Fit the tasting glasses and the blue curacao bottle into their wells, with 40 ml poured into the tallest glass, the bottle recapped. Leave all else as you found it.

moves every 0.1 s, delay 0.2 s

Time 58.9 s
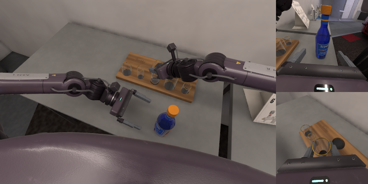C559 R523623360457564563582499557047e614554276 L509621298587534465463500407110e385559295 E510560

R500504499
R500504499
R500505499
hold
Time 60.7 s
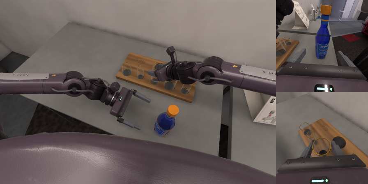C559 R523626360457564563582499557062e614556277 L509621298587534465463500407110e385559295 E510560

R503490495 L509503496
R506479491 L519508492
R510467486 L527512488
R513459482 L532514486
R516458477 L531513486
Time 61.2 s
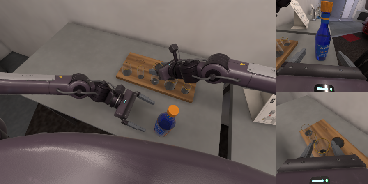C559 R525617356457564563582499557062e618552273 L516625295587534465463500407110e390563300 E510560

R517462475 L527511488
R514471479 L523508491
R510481484 L519506492500500500460
R505491492 L516505493500500500460
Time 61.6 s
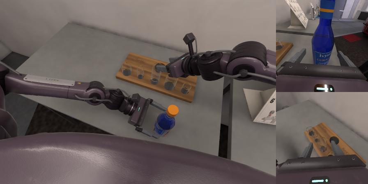C559 R531601347456564563582499557062e624545261 L529630290587534465463500407110e400571306 E510560

R501497498 L514503494500500500460
L508501497501500500460
L502499498501500500462
hold
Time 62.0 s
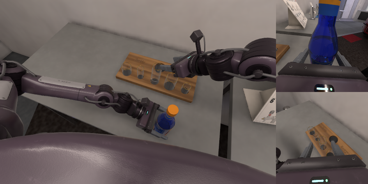C559 R533599345456564563582499557062e625545259 L535632287587534465463500407070e405574309 E510560

R499499498
hold
hold
R498492500499500500493 L499489499
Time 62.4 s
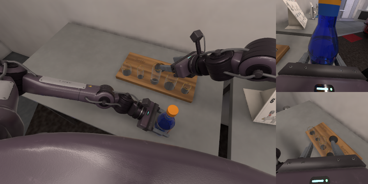C559 R533599345456564563582499557062e625545259 L535632287587534465463500407069e405574309 E510560

R495484501 L498476500
R491475502498501499500e492483514 L496464508502498500500e490480501
R489468502497501498500 L492460517504495500500e485476497
R489465503497501497500 L486466532508491500500e479477490
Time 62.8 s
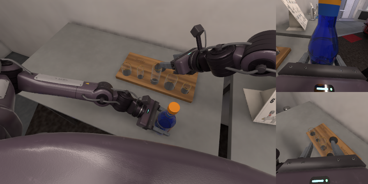C559 R531593346457566562582500557059e623541261 L534623289587535467464501407069e402569309 E510560

R489467503496501497500 L481475543511488501500
R489476503 L479480547511487501500
R490486503497503501500 L480481548512487501500
R495494501490516513500 L480482548512487501500
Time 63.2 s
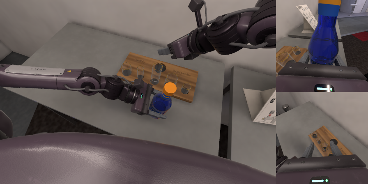C559 R527579348460570559583500556055e619532268 L527611307591540487480515403069e392560303 E510560

R499497500482531525500 L480481548512487501500
R501500499479537530500 L480480548512487502500
R501500498479537530500 L480480548512486502500
R501499498479538531500e500507502 L479481548512486501500
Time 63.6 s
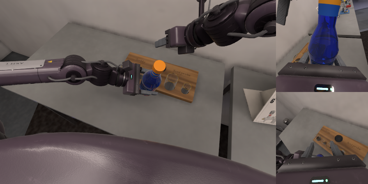C559 R525578348460571559590543508055e617533271 L517602332589541517502535406069e386556296 E510560

R500499499479538531500 L480483547512487501500
R500500498478537530500 L484488547512487501500e502497503
R500499498478537531500 L489495546512486501500e506501509
R501499499479538531500 L495505544512486502500e512509515
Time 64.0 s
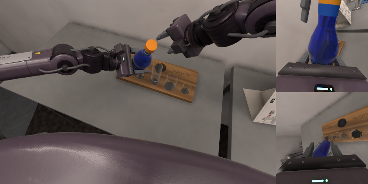C559 R526578348461571559555569453055e618537272 L510597351584538539517549415069e384554294 E510560

R501500499479538530500 L501515541512486502500e518514521
R500499498478538531500 L506524538512487501500
R501499498478538531500 L509529534511488501500
R500499499479537530500e498504503 L509524525508490501500
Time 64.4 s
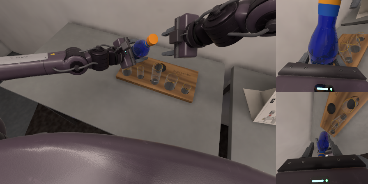C559 R526578348461571559473552419055e617540273 L510605373571529564534566433069e391559301 E510560

R500500498480535528500 L507516516506493501500
R500498497488522518500 L503507507504496501500
hold
R499499498
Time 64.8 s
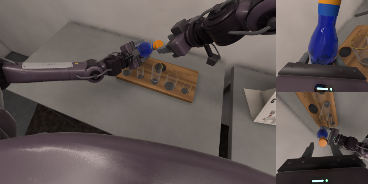C559 R526578348461571559430518431055e617542273 L512611380564524573539571441069e399566307 E510560

hold
hold
L501499499
hold
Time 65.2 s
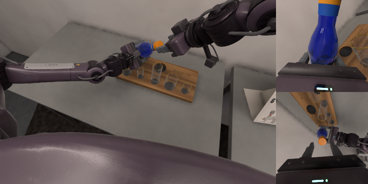C559 R525578348461571559430519431055e617542273 L513611380564524572539571441069e399566307 E510560

hold
hold
hold
L500497498
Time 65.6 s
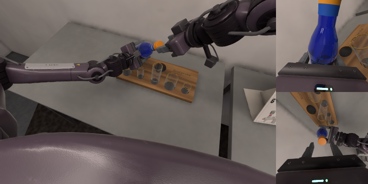C559 R525578348461571559430519431055e617542273 L513611380565524572539571441069e399567307 E510560

L501497498
hold
hold
hold
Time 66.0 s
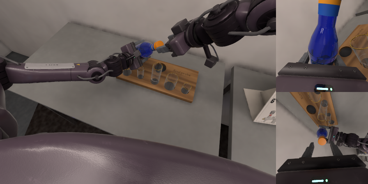C559 R525578348461571559430519431055e617542273 L513611379565524572539571441069e399566307 E510560

R496505504
R491511510
R490514511
R491513510499500500460
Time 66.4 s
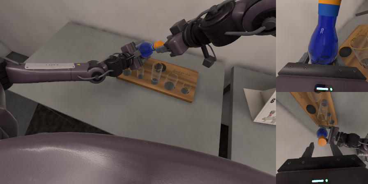C559 R523580351461571559430518431055e615543276 L513611380564524572539571441069e399567307 E510560

R493510508500500500460
R495508506500500500460
R498504502
R499500499501500500460
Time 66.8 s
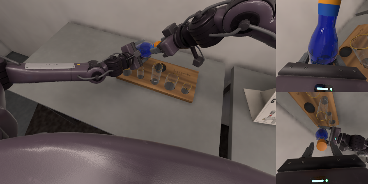C559 R520586355461571558430518431042e612545279 L513611379565524572539571441069e399566307 E510560

R500499498501500500465
hold
hold
hold
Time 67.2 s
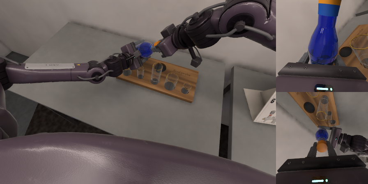C559 R520586355461571558430518431032e612545279 L513611379565524572539571441069e399567307 E510560

hold
R500499499509484487500
R500499499519467474500
R501499498522461469500e502488497
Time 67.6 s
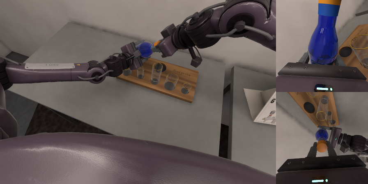C559 R520586355461571558438526426032e612545279 L513610380564523573541571442069e400567307 E510560

R501498498523461469500
R500498498523461469500
R499498498522462470500
R500498499522462470500e499488499
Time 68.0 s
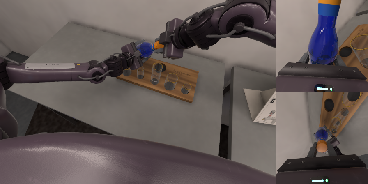C559 R520586355461571558509566425032e612540278 L513611380564525573539571441069e399566307 E510560

R500499499522461470500
R500498498522462470500
R500498498522462470500
R500498498521461470500
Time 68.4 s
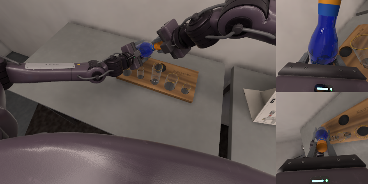C559 R520586355462572558579558480032e612535278 L513611379564525573540570441069e399567307 E510560

R500498499521461470500e499488498
R499498499521461470500
R499499498521461470500
R499499498521462470500
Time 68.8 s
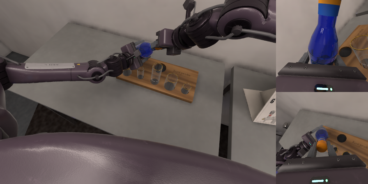C559 R520586355462572558589511545032e611529277 L513611379564525572540570440069e399567307 E510560

R500499498521462471500e496487498
R500498498521461470500
R500498498521461470500
R499499498521461470500
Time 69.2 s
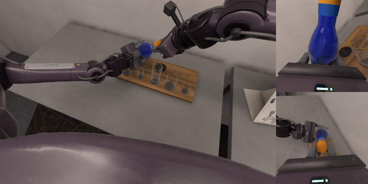C559 R521586355461571559542457580032e611523276 L513611379565525572540570440069e399567307 E510560

R499499498520464472515
R499499498512478482511
hold
R500499498
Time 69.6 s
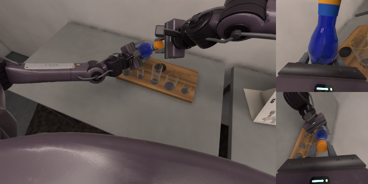C559 R520586355461571559491434574032e609520275 L513611379565524572540570440069e399567307 E510560

R500499498
hold
R501500498498503502500
R500499498491516513500
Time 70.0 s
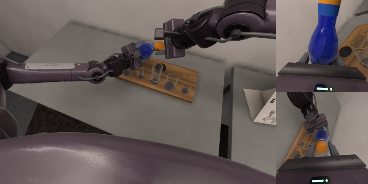C559 R520586355461571558490434574043e609519275 L513611379565525572539571441069e399567307 E510560

R500499498483531525500e502509503
R501500499479537530500
R501499499479538531500
R501499498479538531500
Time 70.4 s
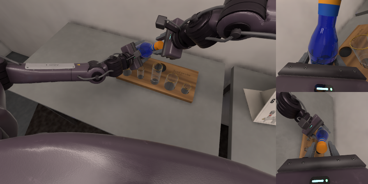C559 R520586355461572558548462579043e610523276 L513611379565524572539571441069e400567307 E510560

R500499498479538530500
R500500498479538530500e500510504
R500500498479538530500
R500499499479538531500
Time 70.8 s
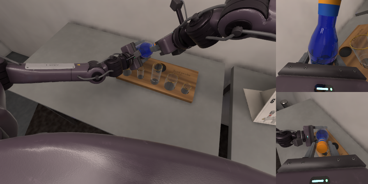C559 R520586355461571558588510547043e612529276 L513611379565524572539571441069e399567307 E510560

R500499499479538531500
R500499498478537531500
R500499498478538530500e500510503
R500499499479538530500
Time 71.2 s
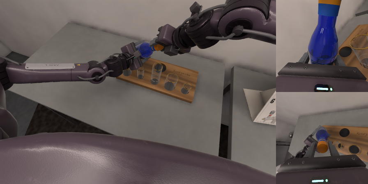C559 R520586355460571558580558483043e613535277 L513611379565524572539571441069e399567307 E510560

R500499499479538530500
R500499498479538531500
R500499498479538530500e499508502
R500499498478538530500
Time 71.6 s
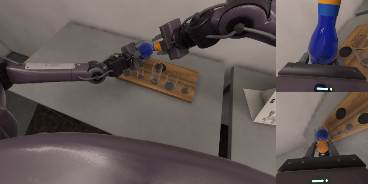C559 R520586355460571558521569430043e613540278 L513611379565524572539571441069e400567307 E510560

R500499498478538531500
R500499499479538531500
R501500499481535528500
R500499498488521517500
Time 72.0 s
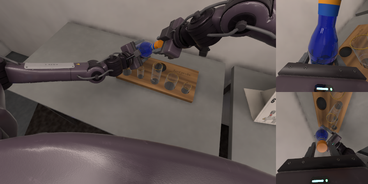C559 R520585355461571558441530425043e613544279 L513610379565524572539571441069e399566307 E510560

R500499498496507506500
hold
R500499498500500500460
R500499498500500499460
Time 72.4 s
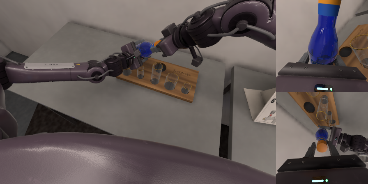C559 R520585355460571558430518431043e612546279 L513610379565524572539571441069e399566307 E510560

R500499498500500499460
hold
R500499499500500500461
hold
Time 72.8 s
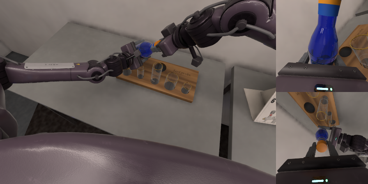C559 R520585355461571558430518431032e612545279 L513610379565524572539571441069e399566307 E510560

R500499498502497498500
R501499498510483487500e501494499
R501499498518469476500
R500499498521463471500
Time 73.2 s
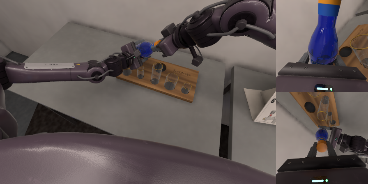C559 R520585355461571558440529425032e612544279 L513610379564524573539571441069e399566307 E510560

R500499498521462470500
R500498498521462470500e500489499
R500498498522462470500
R500499498522461470500
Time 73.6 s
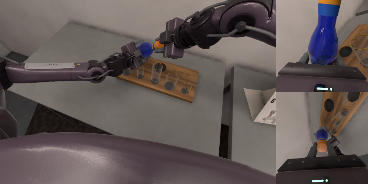C559 R520586355461571558518568429032e613540278 L513611379564525573540571441069e399567307 E510560

R500499498521461470500e500489498
R500498498521462470500
R500498498521462470500 L500498498502502500500
R500498498521461470500 L500498498
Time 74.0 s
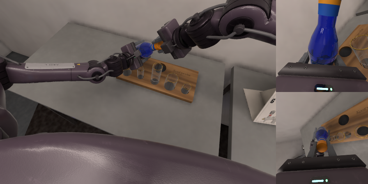C559 R521586355461571558573562473032e613535277 L513611379564525573540570441069e399567307 E510560

R500498498521461470500e498487498 L500498499502501500500
R500498498521461470500
R500498498521461469500
R500498497521461469500
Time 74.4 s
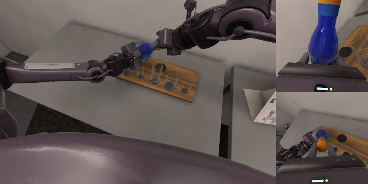C559 R521586355461571559589511545032e612529276 L513611379565525572540570440069e399566307 E510560

R500498497521461470500
R500498498520462470500e497487498
R500497498520462470500
R500497497521461469500
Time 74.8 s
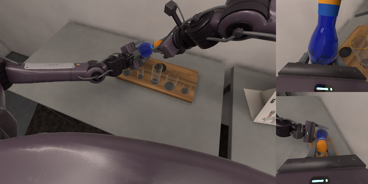C559 R521585355461571559550463578032e611524275 L513611379565524572540570440069e399566307 E510560

R501498497520464471500
R502497496512478483500
R503496496 L501497498
R502496497
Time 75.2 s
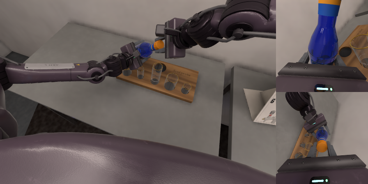C559 R521585354461571558490434574032e610520274 L513611379565524572539570441069e399567307 E510560

hold
hold
R504492493
R509487487
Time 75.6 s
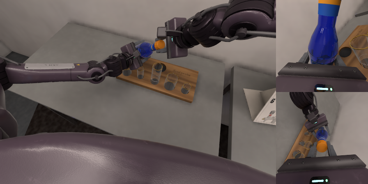C559 R521584354461572558490434574032e611520273 L513611379565524572539570441069e399567307 E510560

R513490482e511497484
R517501480 L500498498500499501500
R519519481 L497500501500500504500
R520534483 L494502504500501508500
